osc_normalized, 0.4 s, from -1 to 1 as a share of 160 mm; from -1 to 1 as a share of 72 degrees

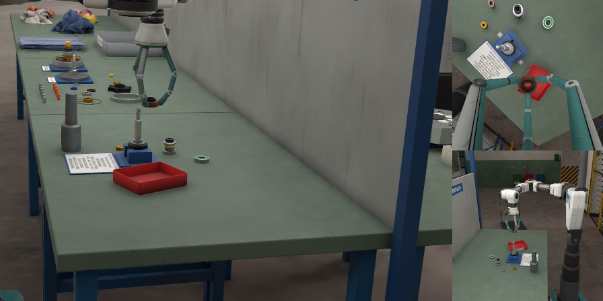R 460 -119 199, 0 0 -100, 33 -94 0, 35, tips 0 -24 198, 21 13 199, -21 13 199. Base. Camera -57 -1966 610, 36 89 -27, 93 -36 5

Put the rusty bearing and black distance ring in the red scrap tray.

[0.001, -0.284, -0.439, 0.000, 0.000, 0.034, 0.77, 0.000, 0.000, 0.000, 0.000, 0.000, 0.000, 0.000, 0.000, 0.000, 0.000, 0.000, 0.000]
